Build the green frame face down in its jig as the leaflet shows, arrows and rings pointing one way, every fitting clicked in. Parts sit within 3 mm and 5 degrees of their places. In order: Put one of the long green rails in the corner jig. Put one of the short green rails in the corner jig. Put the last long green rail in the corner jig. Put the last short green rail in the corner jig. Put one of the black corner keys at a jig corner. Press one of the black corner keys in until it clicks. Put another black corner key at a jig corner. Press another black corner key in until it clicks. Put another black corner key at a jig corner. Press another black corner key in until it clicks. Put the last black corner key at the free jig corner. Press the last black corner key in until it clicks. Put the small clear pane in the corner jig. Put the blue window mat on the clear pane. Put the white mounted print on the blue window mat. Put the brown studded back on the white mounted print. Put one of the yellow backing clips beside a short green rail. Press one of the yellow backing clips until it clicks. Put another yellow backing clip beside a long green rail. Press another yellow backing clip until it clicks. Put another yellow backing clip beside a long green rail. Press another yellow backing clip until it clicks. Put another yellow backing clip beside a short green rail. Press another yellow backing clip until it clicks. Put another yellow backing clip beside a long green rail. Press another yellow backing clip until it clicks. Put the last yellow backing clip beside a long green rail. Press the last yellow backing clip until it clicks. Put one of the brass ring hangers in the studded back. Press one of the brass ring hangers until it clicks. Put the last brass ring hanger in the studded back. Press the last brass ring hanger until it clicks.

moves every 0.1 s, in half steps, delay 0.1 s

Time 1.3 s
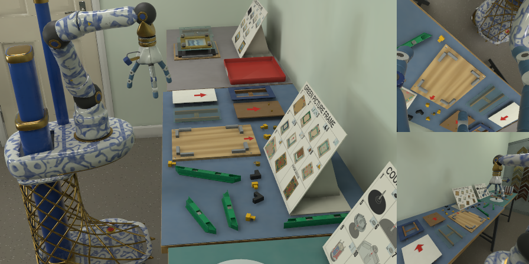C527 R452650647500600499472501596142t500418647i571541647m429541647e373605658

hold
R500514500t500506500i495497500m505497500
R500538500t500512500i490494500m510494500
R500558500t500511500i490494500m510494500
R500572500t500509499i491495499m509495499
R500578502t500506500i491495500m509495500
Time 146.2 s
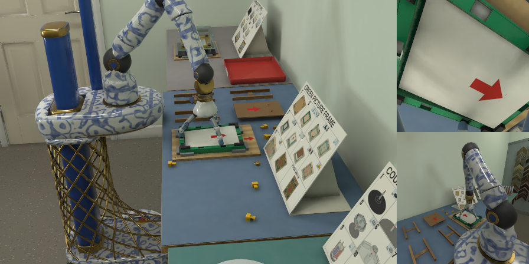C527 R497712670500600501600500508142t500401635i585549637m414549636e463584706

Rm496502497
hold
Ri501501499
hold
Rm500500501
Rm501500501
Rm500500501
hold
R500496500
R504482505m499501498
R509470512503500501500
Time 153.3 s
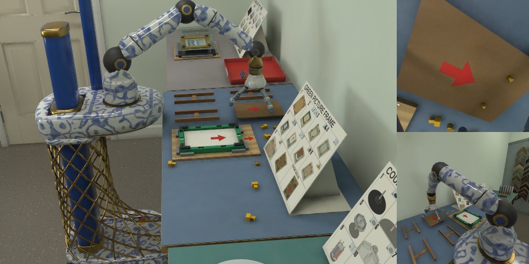C527 R550713738500600501600500508142t500394630i592554631m407553631e479608742

R500510500497500499500t500502501i499499500m501500500
R500520500t500504503i498499502m502499502
R500524500t500509506i491494507m510495507
R500524500t500501500i498499501m502499501
R500520500t500505503i491495506m508495506
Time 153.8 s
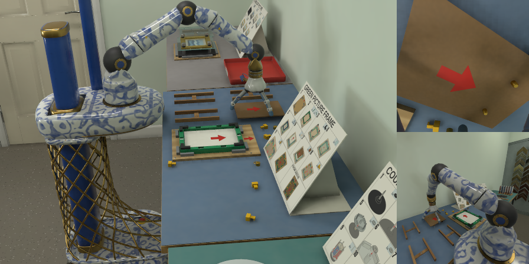C527 R550717738500600500600500508142t500400634i588550635m413550635e480610743

R500514500t500496497i504502496m496502496
R500508500i504502497m496502497
hold
Rt500498499
hold
Rt500501502i498499501m502499501
Rt500507506i493496505m507496505
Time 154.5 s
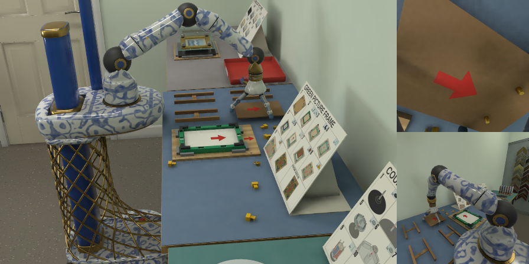C527 R550720738500600500600500508142t500396631i590552633m409552633e481612743

Rt500512509i490494507m510495507
Rt500502501i498499501m501499501
Rt500503501i495498502m505497502
Rt500504502i493496504m508496504
R500498500i493496504
R498486501t500505503i493496504
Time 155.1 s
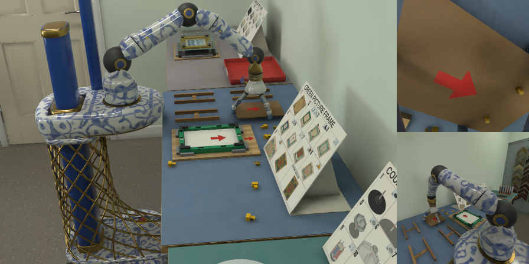C527 R550720738500600500600500508142t500404637i583547637m416548637e481612743

R497470499i493497504e489486506
R493454492
R487446483m507496504
R474452465
R458460445t500503502
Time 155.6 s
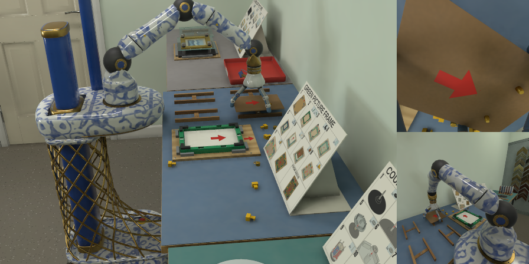C527 R546709734500600500600500508142t500405638i583547638m416548637e476603742

R446474430
R438488420
R434498416
R432500414501502502500
R434498416
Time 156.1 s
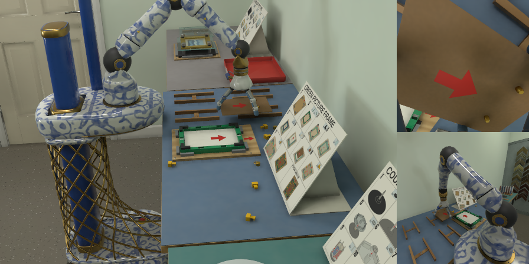C527 R532706715501600500600499508142t500405638i583547638m416547637e470593734

R434498416
R434500416
R435500416
R437498417e484482463
R438498419
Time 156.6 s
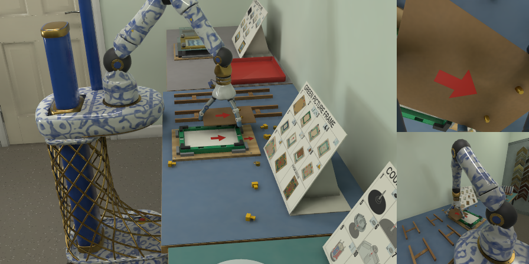C527 R514706692501600501600499507142t500405638i583547638m416547637e464584721

R442500425m508497505
R447502432
R456506444
R467512457
R479520472
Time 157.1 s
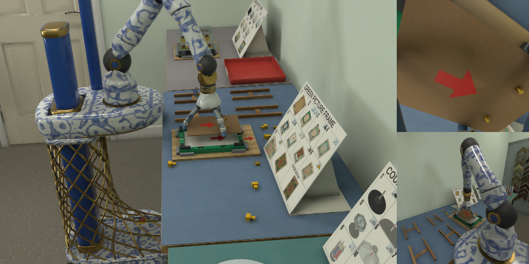C527 R500707674501600501600499507142t500405638i583547638m416548637e461581711

R488522485
R495514493
R499504498
hold
hold
R499504498
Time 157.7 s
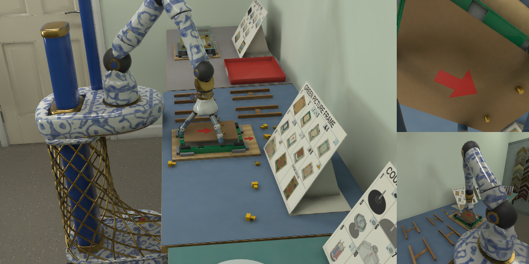C527 R498710671500600500600500507142t500405638i583547638m416548637e462583707

R499508498
R499508498
R500506500
hold
R500500500t500503501i492498504m508497504
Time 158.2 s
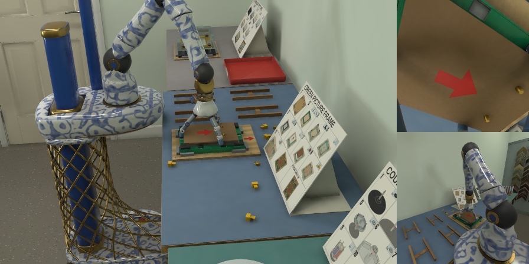C527 R497712670500600500600500507142t500405638i583547638m416548637e463584706

hold
hold
R500498500500498500500
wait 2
Rt500495497i505503497m495503497
Rt500494496
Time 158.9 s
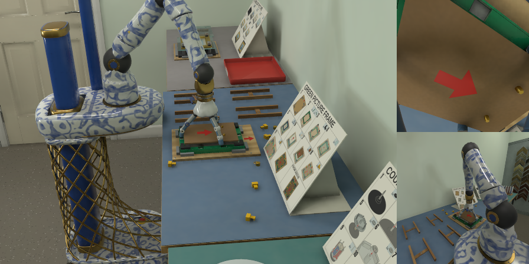C527 R497712670500600500600500508142t500405637i582547638m416548637e463584706

Rt500494495m495503496
R500500500t500496497i504503496m496503496
Rt500499500i502501499m499501500
Rt500501501i499500501m502499502
Rm502499502
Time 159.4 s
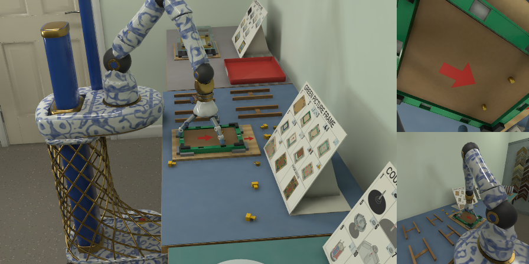C527 R497712670500600500600500508142t500398633i589551634m410552633e463584706

Rt500500501
Rt500500501i499499501m501500501
hold
Rt500499500
Rm499500500
R500498500t500498499i504502498m497502498
R500486500
R500472500
R498460501
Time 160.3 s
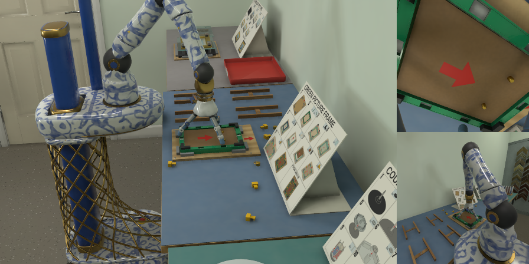C527 R498711670500600500600500508142t500397634i590552634m410552634e463583707

R500456500t500499500
R500460500
R500466500
R500480500
R500494500
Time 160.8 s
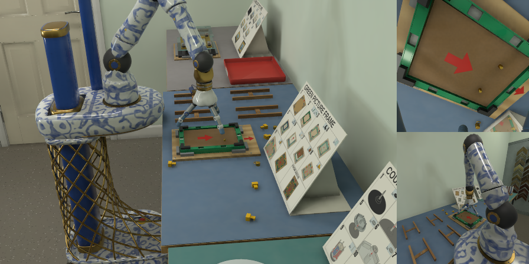C527 R498701670500600500600500508142t500396633i591552633m410552634e456578709

hold
hold
hold
Rt500503502i497499502m503498502
Rt500510507i491495507m509495507
Rt500516511i485491511m515491511
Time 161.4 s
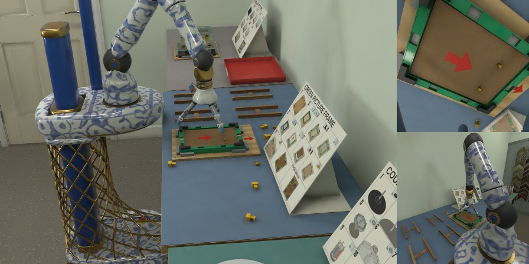C527 R498700670500600500600500508142t500397635i589552634m411551635e456578709

Rt500518510i484490510m516491510
Ri488493507m512493507
Rt500507503
hold
hold
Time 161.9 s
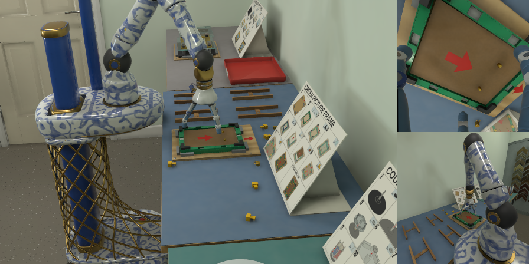C527 R498700670500600500600500508142t500417646i572541646m429542646e456578709

R509498501498498501500t500503500i496498500m503498500
R518498502498496501500t500508499i492496500m508495500
R525500504500494500500t500511500i489494500m510494500
R529500504502494499500t500510500i490494500m510494500
R532500505500492500500t500508500i490494500m510494500
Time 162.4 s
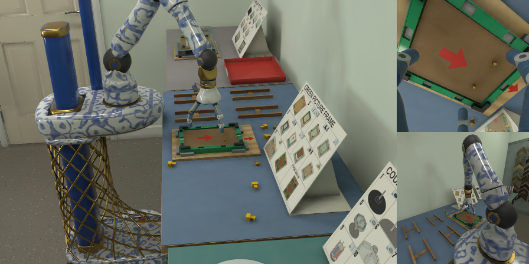C527 R503700671500600500599500512124t500429647i560535647m440535647e458580710

R536500506500492500500t500506500i490494500m510494500
R541498506500490500500t500506500i490494500m510494500
R544498505499490498500t500506500i490494500m510494500
R547500506499488498500t500507500i489494500m510494500e524518506
R550500507502488499500t500508500i489494500m510494500e525522505
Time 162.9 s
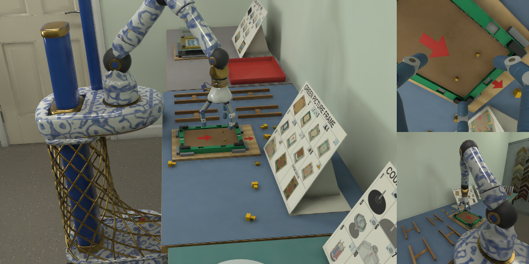C527 R513700672500600500598500520097t500438647i547527647m453527647e462583710

R552500508500488500500t500509500i490494500m510494500
R551500506499488498500t500509500i490494500m510494500
R550498507499488498500t500509500i490494500m511494500
R551498506500488500500t500509500i490494500m511494500
R550500507500488500500t500512500i489494500m511494500
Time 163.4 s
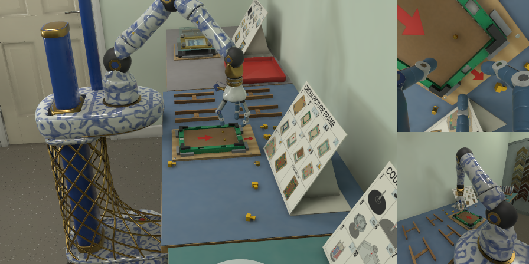C527 R526700674500600500595500531065t500452647i531518647m468518647e469589711

R551502506501488497500t500512500i491495500m509495500
R551502506501488497500t500513500i495497500m505497500
R551504506500488500500t500513500i497498500m503498500
R550506507500488500500t500504499i495497498m506497498
R549508505499488498500t500514495i481489491m519489491
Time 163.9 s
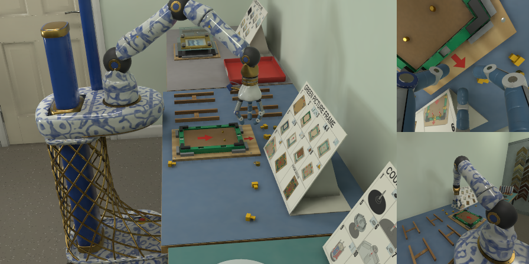C527 R541701676499600501591501542036t500471647i521512647m479512647e477597710

R547512506499488498500t500504500i500500501m499500500
R543516507499490498500t500510497i491495496m508495496
R538520505501490497500t500497502i510506504m490506504
R533522503501490497500m493504503
R525524504500492500500t500496502
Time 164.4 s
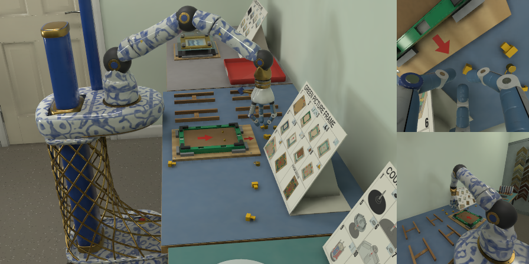C527 R552705678500600501586500551022t500479645i515509644m485509644e483607708

R518526504500492500500
R513524501499494498500
R506522500499494498500
R504518500
R503514501500496500500
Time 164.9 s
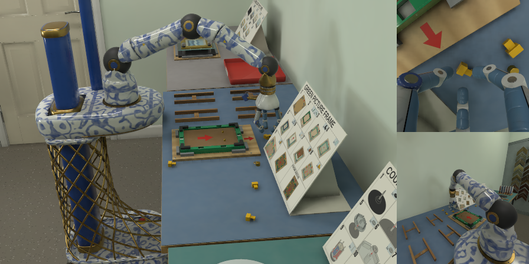C527 R556712678500600501582500557032t500476646i521512647m479512647e487615706

R500508500
hold
hold
hold
R500512500
R501522502497500499500
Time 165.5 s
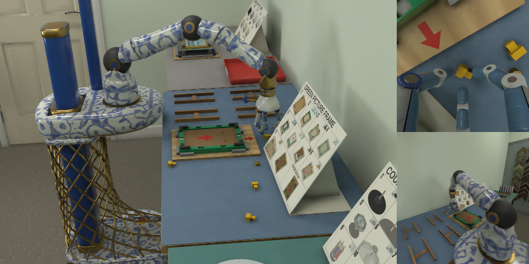C527 R556713678500600501582500558032t500476646i521512647m479512647e487616706

R501522502
R498518501
hold
R500504500
hold
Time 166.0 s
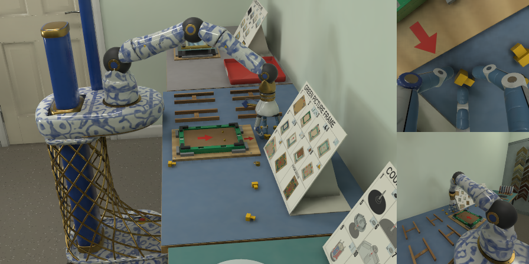C527 R556718678500600500582500558032t500476646i521512647m479512647e488618706

hold
Rt500502500i498499500m503499500
Rt500505500i496498500m505497500
hold
Rt500505500i496497500m505497500
Rt500504500i496497500m504498500
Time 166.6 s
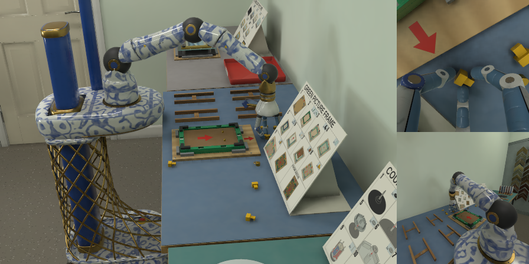C527 R556718679500600500582500558025t500480646i518511647m483510647e488618706

Rt500504500i496497500
Rt500508497i489494495m512493494
Rt500518490i477487485m523486484
R500496500t500521488i474485481m527484480
R497478499t500517490i479488486m521487485
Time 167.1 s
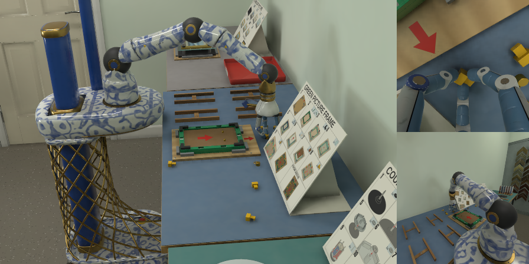C527 R556718679500600500582500558014t500485646i513508646m488507646e488618706

R493458498500502500500t500514493i484490490m516489489
R475446496500506500500t500510495i489492493m511491493e481452511
R454444496500512500500e470436516
R429454492502516499500t500511494i488491492m513490492e460426513
R409470489503518501500t500514493i485490491m515489490
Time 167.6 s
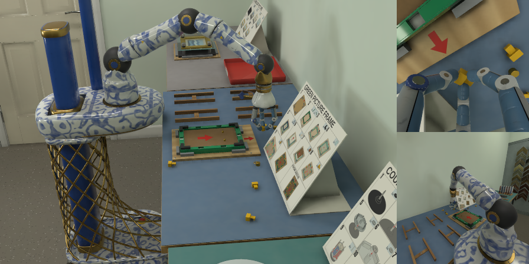C527 R551708678501600499584500554014t500484646i513508645m489507646e484608709

R399486486501518502500t500517491i483489489m518488488
R397496487501518502500t500518490i481487487m520486486
R397500487501518502500
R397502487501518504500m519486486
R397502487501518504500
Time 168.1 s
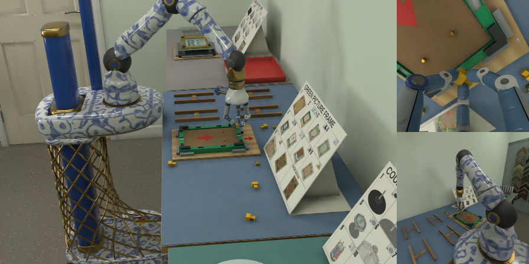C527 R525703675501600500592499539013t500484646i512507645m489507645e470589710

R398500489501518502500
R395500488501518502500
R395502488501520502500e457470499
R399502486501520502500
R404500489501518502500
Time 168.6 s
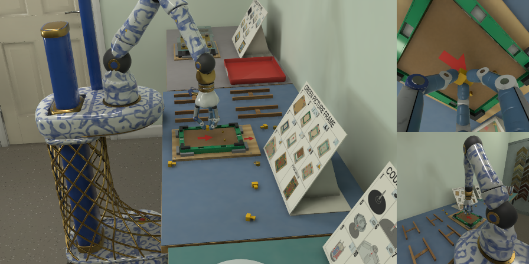C527 R497704671501600501597499523013t500484646i512507645m489507645e457579708

R415502489501514502500
R428508490501512502500
R451516495501510504500t500519490i482486487m518485487
R471522496499508503500t500516491i485488489m515486489
R489516498t500513493i489490492m511488492
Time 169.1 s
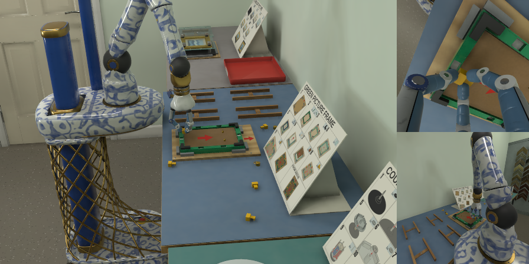C527 R476705669501600501600499510013t500484646i513507645m489507645e448574705

R496506500
Rt500515492i488490492
Rt500516492i487490492m513488491
R502500499501500502500i487489491m514488490
R503506497498500505500
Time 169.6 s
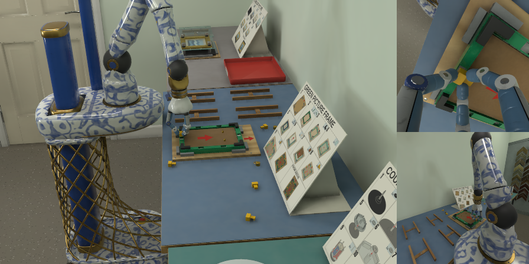C527 R474707669500600500600500508014t500483646i513507645m488506646e449575704

R503512497494500507500
R501512497
R502508499499500503500
R500508500
R500508500m513487491
